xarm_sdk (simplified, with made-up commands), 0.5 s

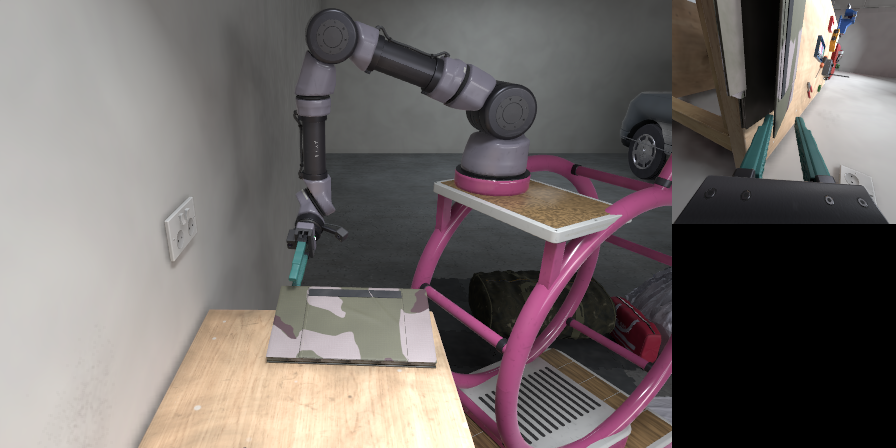R 768 -92 74, 54 72 -43, 22 37 90, 31. Camera 1078 713 552, -42 -83 -37, -89 46 -1
arm.set_servo_cartesian([768.0, -92.2, 73.7, 115.6, 2.5, 144.1])
arm.set_gripper_position(332)

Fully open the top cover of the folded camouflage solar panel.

arm.set_servo_cartesian([786.3, -58.3, 140.4, 131.7, 8.3, 139.7])
arm.set_gripper_position(329)
